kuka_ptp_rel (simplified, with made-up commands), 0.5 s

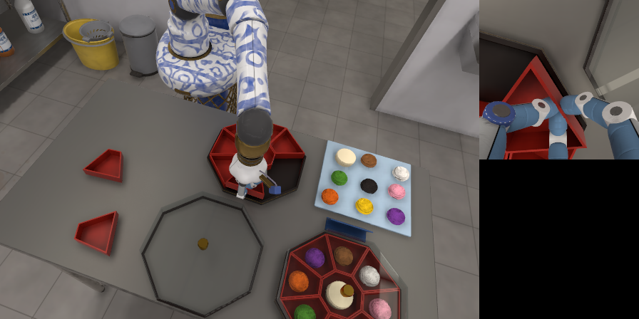R joints -53 58 -34 61 31 69 82, 541 362 54, -1 1 -100, 49 -87 -1, 0, tips 0 -8 143, 8 5 143, -6 2 142. Torso joints 533. Base. Camera 929 418 757, -55 -11 -83, -30 95 7

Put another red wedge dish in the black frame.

PTP_REL {A1 -0.29, A2 0.41, A3 0.49, A4 1.91, A5 0.28, A6 -2.20, A7 -0.49}
GRIP(3.9)
